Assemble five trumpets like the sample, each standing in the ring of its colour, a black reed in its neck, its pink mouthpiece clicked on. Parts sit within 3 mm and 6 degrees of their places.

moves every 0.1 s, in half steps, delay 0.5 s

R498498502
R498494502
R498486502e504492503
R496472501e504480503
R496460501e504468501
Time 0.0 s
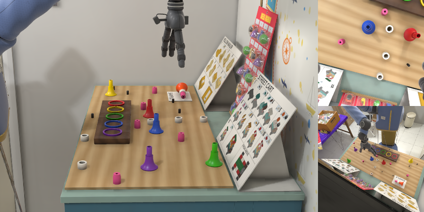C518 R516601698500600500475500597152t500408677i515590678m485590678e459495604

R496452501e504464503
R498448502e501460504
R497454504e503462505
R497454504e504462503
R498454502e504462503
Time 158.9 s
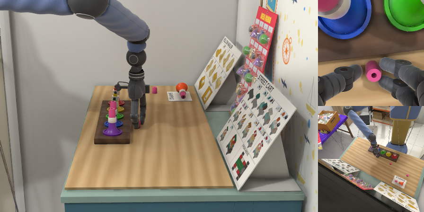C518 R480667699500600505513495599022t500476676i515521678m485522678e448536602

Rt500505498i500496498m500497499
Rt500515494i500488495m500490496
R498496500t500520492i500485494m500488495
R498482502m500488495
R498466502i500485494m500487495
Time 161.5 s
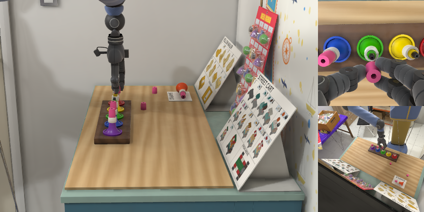C518 R460635713501600505505495600010t500483676i515515678m485515677e449518607

R498516502
R498514502e500508498
R498512502e500506498
R498512502e500508498
R498516502t500517493i500484494m500487495
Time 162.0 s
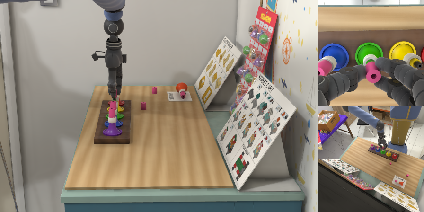C518 R456641713497600506505494600010t500483676i515515678m485515677e449522606

R498518502t500520491i500482493m500485494
R498522502t500522489i500480491m500483493
R498526502t500524488m500482492
R498524502m500482493
R496508501
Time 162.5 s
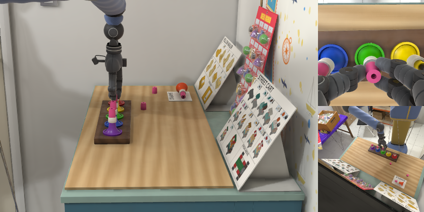C518 R457644713498600506505494600010t500483676i515515678m485515677e450523607

R496498501
R498498502
R498498502
R496498501
hold
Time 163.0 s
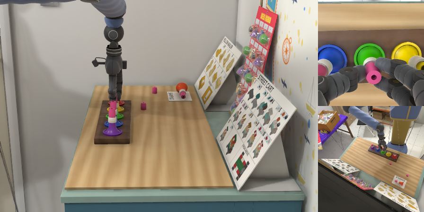C518 R457646713498600507505494600009t500483675i515515677m485515677e450525607

Rt500521491i500482493m500484494
Rt500516493i500486495m500488495
R498498502t500506498i500495499m500496499
R498496502t500499500i500501500m500501500
Rt500498500i500502500m500502500
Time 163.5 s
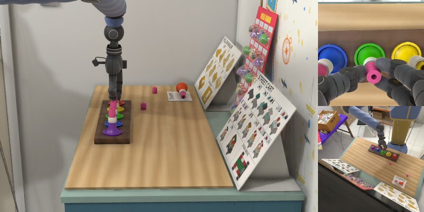C518 R457646713498600507505494600010t500483675i515515677m485515677e450525607

R498496502t500498499i500503499m500503499
R498494502t500497500i500504500m500504500
R498490502t500487500i500514500m500514500
R498480502t500488501m500513501
R499466504t500492501i500508500m500509501
R505456515
R516454530500498500500e506470522
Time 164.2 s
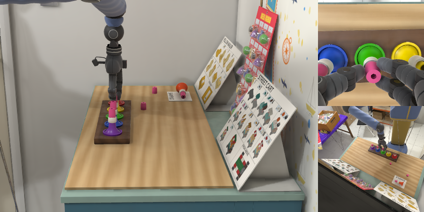C518 R457645713498600506505494600017t500479675i515519677m485519677e450524607

R531470556498496500500
R546488575
R552508584498496498500
R552522582
R547534577500496498500e527520577
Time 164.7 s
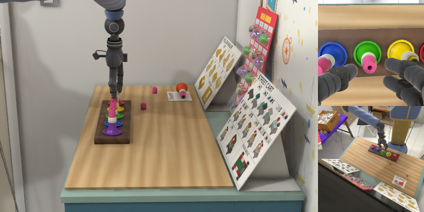C518 R458637716498600507504493600041t500468676i515530678m485531678e450519609

R545542571500496498500
R545548571501496496500
R541552570501496496500
R536548561501496496500
R532542552
